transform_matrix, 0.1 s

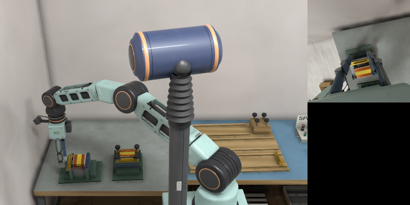R 423 544 85, -1 1 -100, 100 2 -1, 60. Base. Camera -963 244 1170, 85 -4 -52, -6 -100 -1
matrix: -0.018 1.000 -0.006 0.423 1.000 0.018 0.005 0.544 0.005 -0.006 -1.000 0.085; gripper: 0.060
base: 0.000 0.000 0.000

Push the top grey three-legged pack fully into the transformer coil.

matrix: -0.019 1.000 -0.005 0.423 1.000 0.019 0.007 0.548 0.007 -0.004 -1.000 0.076
